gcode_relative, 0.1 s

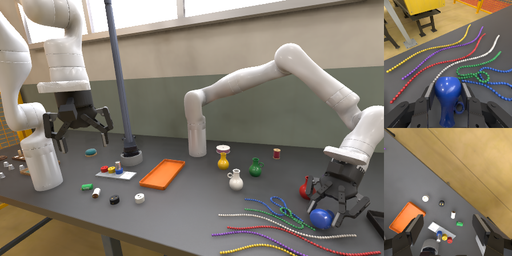R 370 -110 240, 0 0 -100, 0 -100 0, 85. L 636 446 36, 15 -73 -67, -98 -21 0, 48. Camera 883 -5 397, -90 34 -28, 36 93 -5

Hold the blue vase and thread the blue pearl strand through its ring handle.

T2 G91 G1 X-0.3 Y-0.2 Z3.5 A1.8 B0.2 C-0.2 S38.1
